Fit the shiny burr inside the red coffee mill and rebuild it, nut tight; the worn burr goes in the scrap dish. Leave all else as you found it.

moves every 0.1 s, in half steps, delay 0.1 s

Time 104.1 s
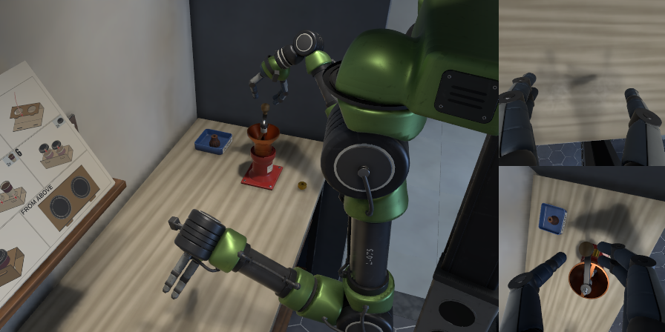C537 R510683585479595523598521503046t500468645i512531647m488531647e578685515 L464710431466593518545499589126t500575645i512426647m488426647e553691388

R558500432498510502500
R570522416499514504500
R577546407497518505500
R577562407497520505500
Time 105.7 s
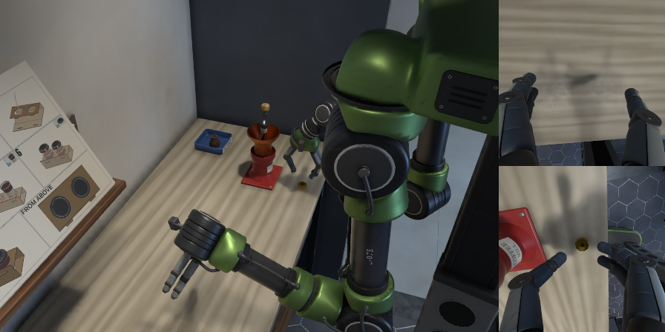C537 R540730548504600499593496463046t500468645i512531647m488531647e605691474 L464710431466593518545499589126t500575645i512426647m488426647e553691388

R502518498
hold
hold
hold
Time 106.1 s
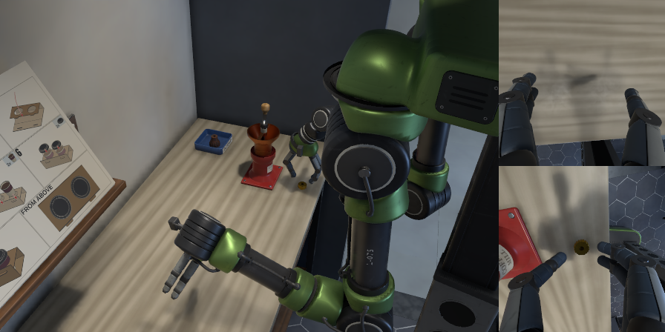C537 R540734548505600498592494461046t500468645i512531647m488531647e605691475 L464710431466593518545499589126t500575645i512426647m488426647e553691388

R502514500t500503501i500496500m500496500
R500530500t500504501i500495500m500495500
R500538500t500505500i500495500m500495500
R500536500t500506500i500495500m500495500
R502526500t500506500i500495500m500495500
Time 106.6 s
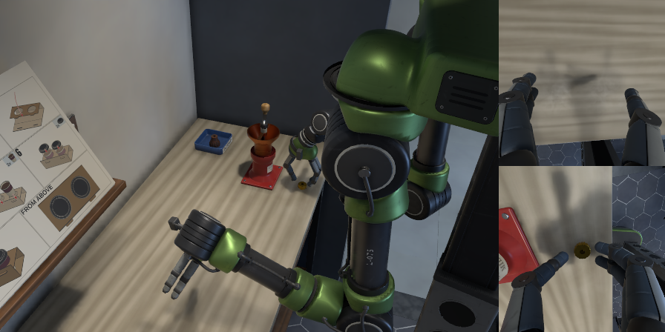C537 R540738548505600498592494461038t500472646i512527647m488527647e605691474 L464710431466593518545499589126t500575645i512426647m488426647e553691388

R502518498t500505500i500495500m500495500
Rt500506500i500495500m500495500
Rt500506500i500495500m500495500
R502500500t500506500i500495500m500495500
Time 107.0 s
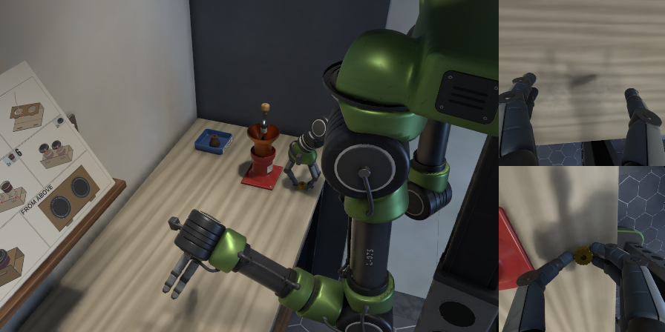C537 R540742548505600498592494461026t500478646i512521647m488521647e606691474 L464710431466593518545499589126t500575645i512426647m488426647e553691388

Rt500501500i500495500m500499500
Rt500502500i500499500m500499500
Rt500508497i500495498m500494498
Rt500514494i500491496m500489496
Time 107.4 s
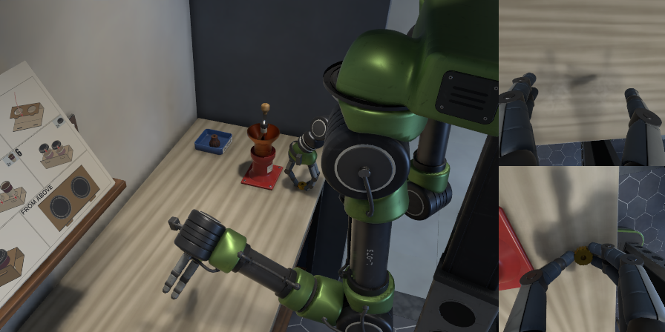C537 R540742548505600498592494461021t500481646i512518647m488519647e606691474 L464710431466593518545499589126t500575645i512426647m488426647e553691388

hold
Rm500489496
R502496498i500490497
R502482498
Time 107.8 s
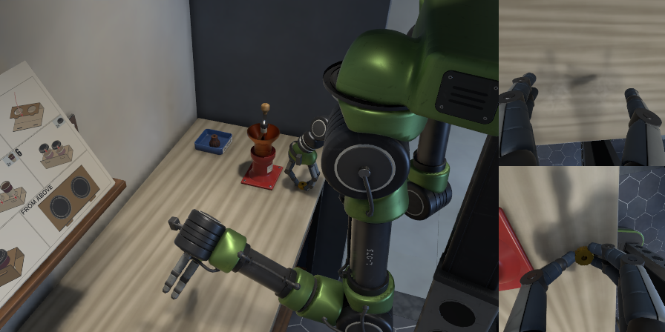C537 R540742548505600498592494461018t500483645i512518646m488519647e606691474 L464710431466593518545499589126t500575645i512426647m488426647e553691388

R502462500500498500500
R498432500500490500500
R494406503500484500500
R489384506500476500500t500513495i500489496m500488496
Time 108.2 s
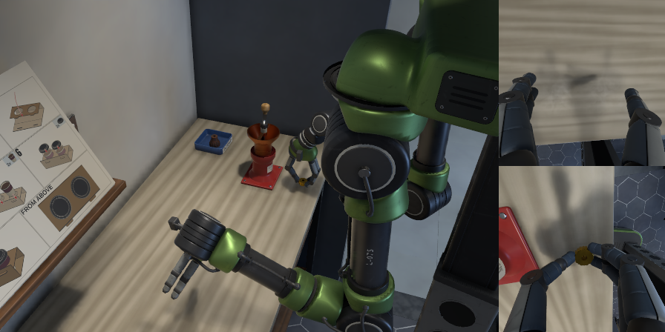C537 R540737548505600498593494463018t500483645i512517647m488519647e605691475 L464710431466593518545499589126t500575645i512426647m488426647e553691388

R481372509500470500500t500515494i500488495m500486495
R472368513500464500500t500516494i500486495m500485495
R460368516500460498500
R449374522500458498500i500487495
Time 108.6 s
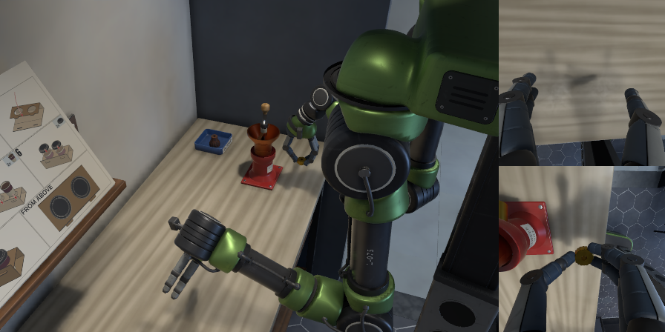C537 R537716550505600500598495479018t500483645i512517646m488518647e599692483 L464710431466593518545499589126t500575645i512426647m488426647e553691388

R440380528500458498500
R428388531498460498500
R418398535498462498500
R415418538498468498500
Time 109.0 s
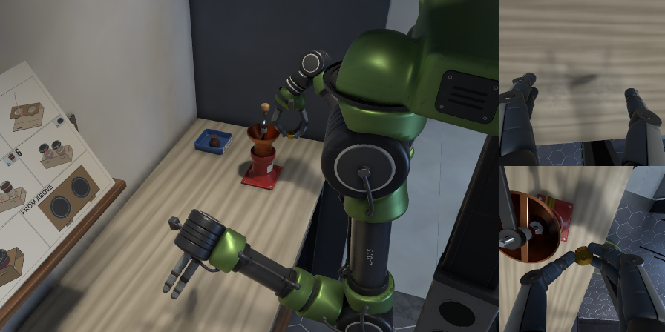C537 R526695555506600501600494504017t500483645i512517646m488518647e584690501 L464710431466593518545499589126t500575645i512426647m488426647e553691388

R416440535500474500500
R428468529500480500500
R445490523500486500500
R468508513500492502500
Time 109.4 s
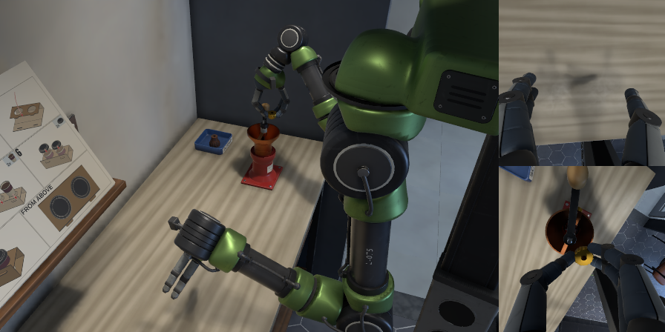C537 R512683561507600502597493521017t500483645i512517646m488518647e569682516 L464710431466593518545499589126t500575645i512426647m488426647e553691388

R485518506500496502500
hold
R500508500
hold
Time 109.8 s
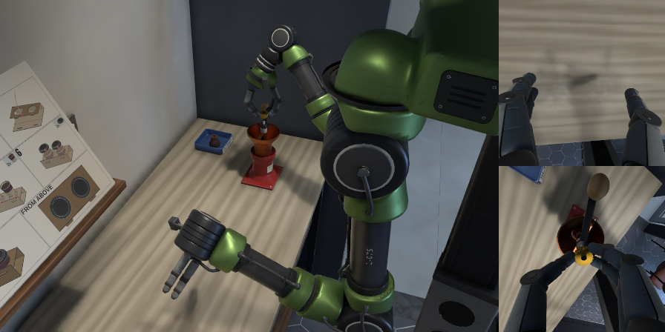C537 R507685563507600502597493525017t500483645i512517646m488518647e567681517 L464710431466593518545499589126t500575645i512426647m488426647e553691388

hold
hold
R504498497
R504500497
R504504497
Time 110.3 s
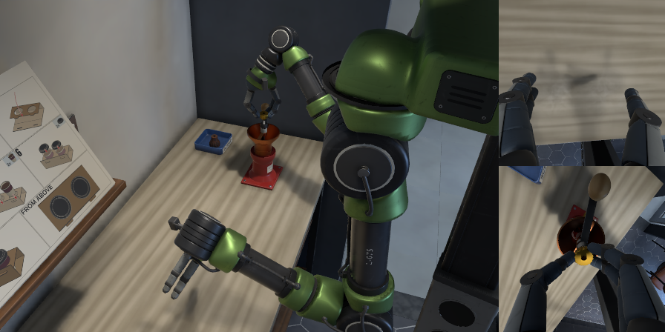C537 R507686563507600502597493525017t500483645i512517646m488518647e568681517 L464710431466593518545499589126t500575645i512426647m488426647e553691388

R504506497
R504510497
R502510498
R502512498
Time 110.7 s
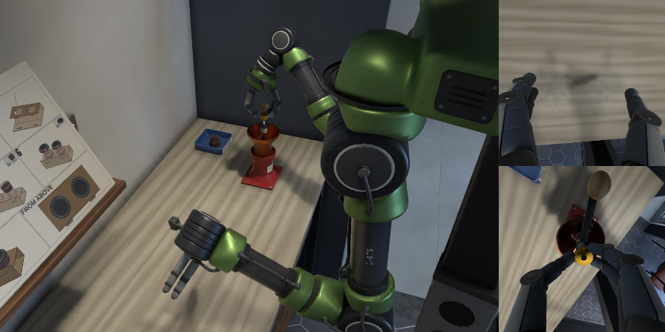C537 R508687563507600502597493525017t500483645i512517646m488518647e568682516 L464710431466593518545499589126t500575645i512426647m488426647e553691388

R502510498
R502510498
hold
hold
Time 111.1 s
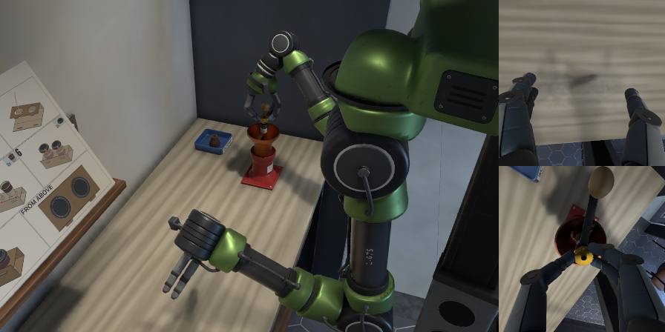C537 R508689563507600502597493525017t500483645i512517646m488518647e569682515 L464710431466593518545499589126t500575645i512426647m488426647e553691388

R502500498
hold
hold
R502498500502514500500
R502498500500528500500
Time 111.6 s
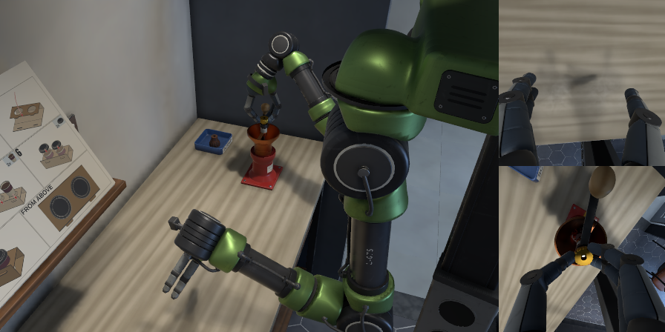C537 R507690563507600502597493525017t500483645i512517646m488518647e569682515 L464710431466593518545499589126t500575645i512426647m488426647e553691388

R502498500500538500500
R502498500500540500500
R502500500502540500500
R502500500502540500500
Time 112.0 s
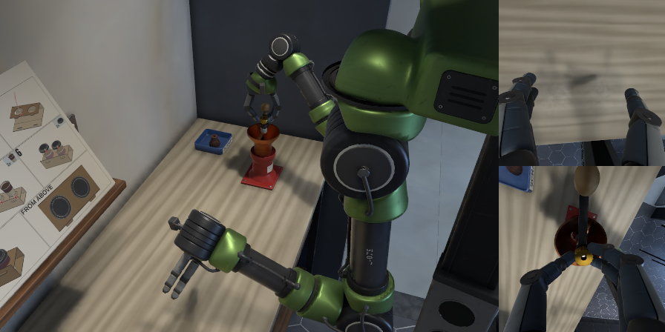C537 R508690563507600500600493503017t500483645i512517646m488518647e570683514 L464710431466593518545499589126t500575645i512426647m488426647e553691388

R502498500500540500500
R502498500500542500500
R502500500500542500500
R502500500502542500500
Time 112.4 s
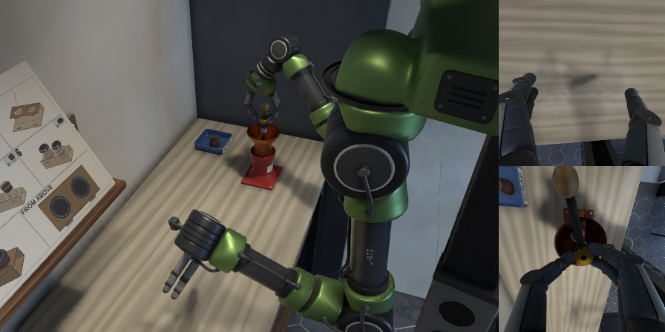C537 R508690563507600498597493479017t500483645i512517646m488518647e570684512 L464710431466593518545499589126t500575645i512426647m488426647e553691388

R502500500502540500500
R502500500500538500500
R502498500500526500500
R502498500500514500500
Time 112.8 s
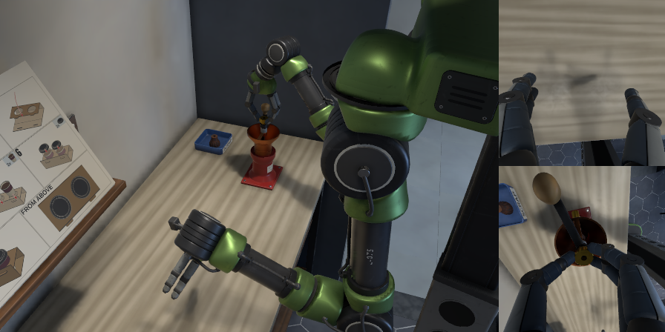C537 R508690564507600497590493456017t500483645i512517646m488518647e570684510 L464710431466593518545499589126t500575645i512426647m488426647e553691388

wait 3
Rt500508497i500493498m500492497
Rt500501500i500499500m500499500
Rt500499500i500501500m500501500
Rt500497500i500503500m500503500
Rt500496500i500504500m500503500
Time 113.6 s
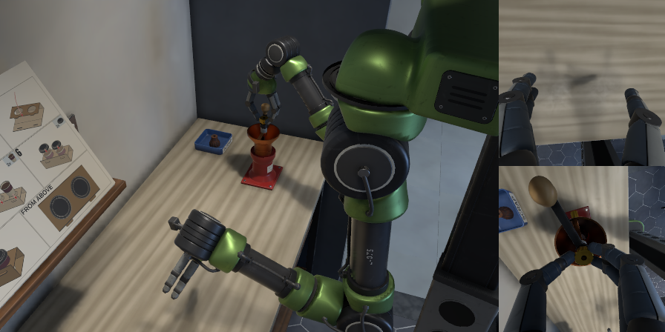C537 R508690564507600497588493453020t500482645i512518647m488520647e570684510 L464710431466593518545499589126t500575645i512426647m488426647e553691388

R502500498t500491500i500508500m500508500
hold
Rm500504500
hold
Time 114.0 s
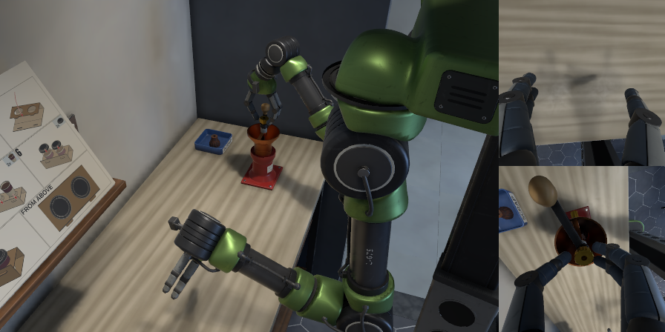C537 R508690564507600497588493453034t500474645i512525647m488526647e570684510 L464710431466593518545499589126t500575645i512426647m488426647e553691388

hold
R502498500498480500500
R502500500496446503500
R502500500494414503500
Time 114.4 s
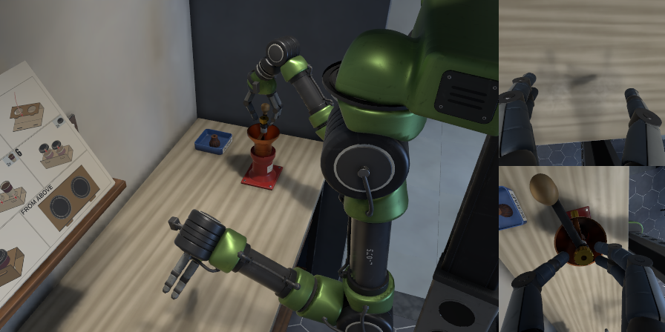C537 R508690564507600497591492459038t500472645i512527647m488527647e570684510 L464710431466593518545499589126t500575645i512426647m488426647e553691388

R502498500493398505500
R494500515497412505500
R479502546503446506500
R472506541507476505500
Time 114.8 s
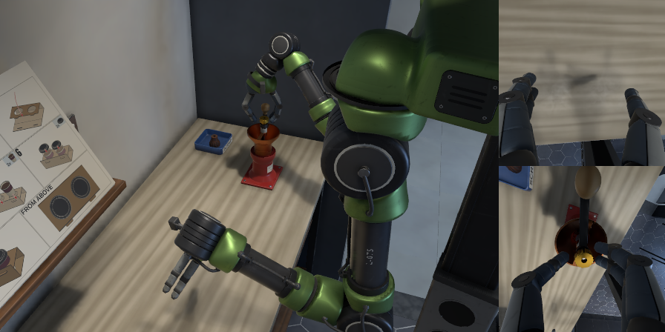C537 R507690565506600498599494512038t500472645i512527647m488527647e570683515 L464710431466593518545499589126t500575645i512426647m488426647e553691388

R469502499
R482500446
R501498415
R522498409m500491498
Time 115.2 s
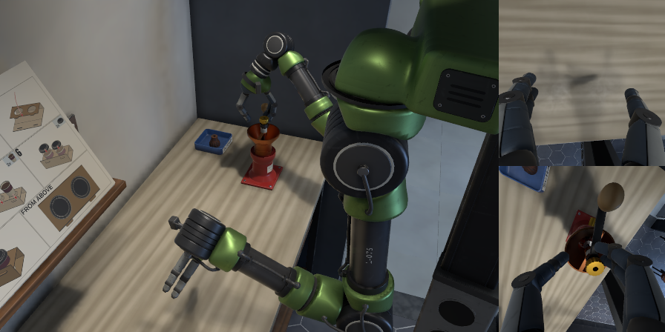C537 R503691565505600501598495518043t500472645i512527647m488538648e567681517 L464710431466593517545499589126t500575645i512426647m488426647e553691388

R542498429m500487498
R553498461i500490499m500494499
R561500505i500494499m500499500
R551500543i500498500m500501500
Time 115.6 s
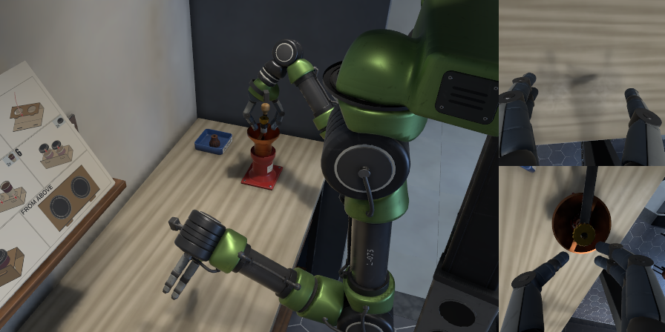C537 R509691555504600501598496518038t500472645i512527647m488526646e573686509 L464710430466593518545499589126t500575645i512426647m488426647e553691388

R531500568
R503500574i500501500
R479498576
R462500567t500511499
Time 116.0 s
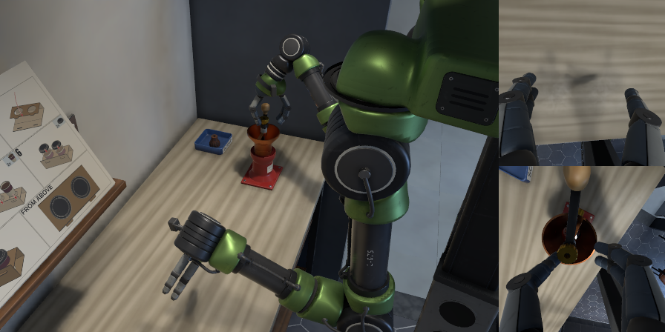C537 R513691564504600501598496519048t500461647i512527647m488527646e574685512 L464710430466593518545499589126t500575645i512426647m488426647e553691388

R448500543t500512498
R446498502t500504499
R455498460t500501500
R474496427t500498501
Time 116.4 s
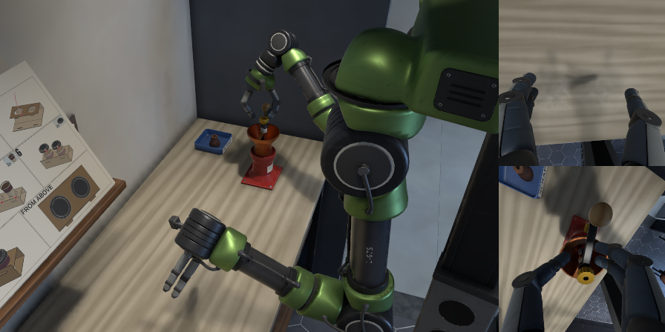C537 R505691571505600500598495517037t500474645i512527647m488527646e568681519 L465710431466593517545500589126t500575645i512426647m488426647e553691388

R498496407
R520498410t500499500
R542498431m500488499
R553500463i500489499m500495500
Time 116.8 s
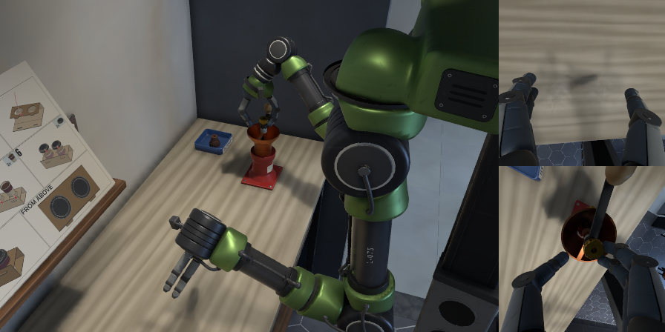C537 R505691558504600501598495517043t500472646i512535648m488529647e570684512 L465710431466593517545499589126t500575645i512426647m488426647e553691388

R561500505i500494499m500499500
R551500541i500498500
R531500568
R504500576
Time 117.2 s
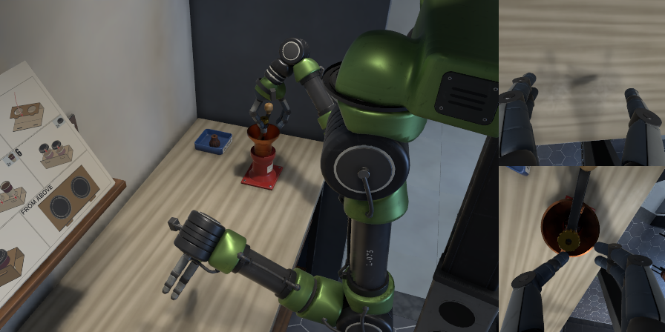C537 R514691559504600501598496517038t500472645i512527647m488527647e575686509 L464710430466593518545499589126t500575645i512426647m488426647e553691388

R479498576
R462500569t500511499
R448500543t500512499
R446498502t500504500
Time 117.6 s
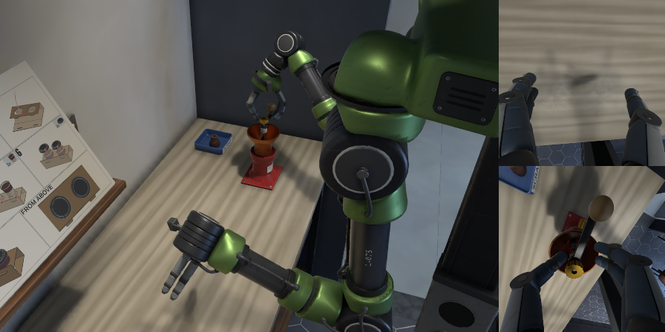C537 R510691570505600500598495518039t500471646i512527647m488527647e571682517 L464710431467593518545499589126t500575645i512426647m488426647e553691388

R455498460t500501500
R474496427t500499500
R498496407
R520498410t500499500
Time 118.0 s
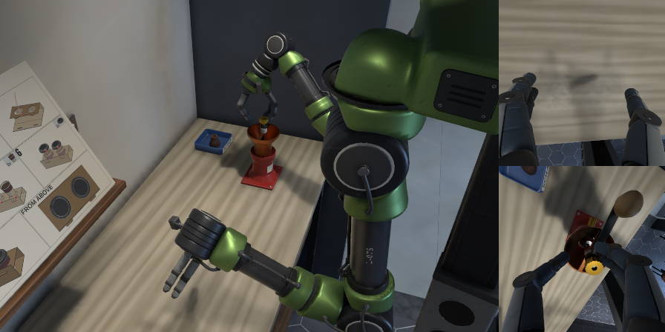C537 R503691565505600501598495517042t500473646i512527647m488537648e568681517 L465710431466593517545499589126t500575645i512426647m488426647e553691388

R542500431m500488498
R553500463i500490498m500495499
R561498505m500499500
R551498541
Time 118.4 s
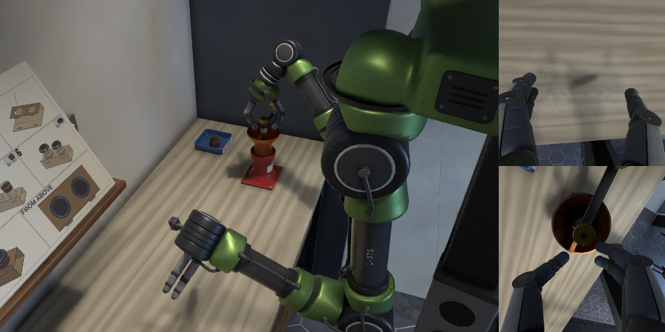C537 R510691555504600501598495517038t500472646i512527647m488526646e573686509 L464710430466593518545499589126t500575645i512426647m488426647e553691388

R531500568i500500501
R504500576i500501500
R477498576
R474502567t500511499
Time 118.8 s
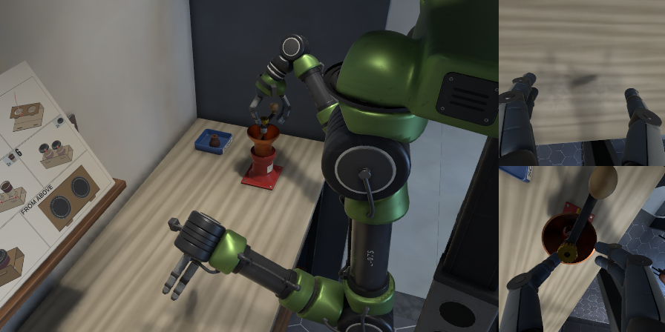C537 R513690564504600501598496519049t500461647i512527647m488527647e574685512 L464710430466593518545499589126t500575645i512426647m488426647e553691388

R486502541t500512498
R496500515t500504499
Rt500500499
Rt500498500
